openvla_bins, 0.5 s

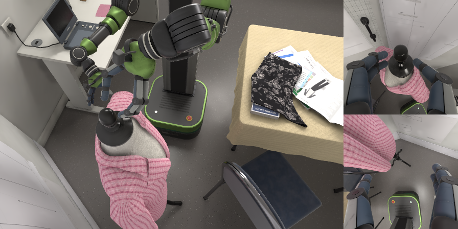R -325 -53 1154, 8 87 48, -93 -10 35, 126, tips 0 -75 146, 12 74 147, -12 74 147. L -131 -26 566, -50 81 30, -75 -58 33, 53, tips 0 35 145, 12 -35 146, -12 -35 146. Camera 1921, -1 -49 -87

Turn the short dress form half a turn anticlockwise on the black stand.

128 128 128 128 128 128 255 128 128 128 128 128 128 128 128 128 119 141 133 129 133 136 119 128 130 128 128 126 128 128 126 128
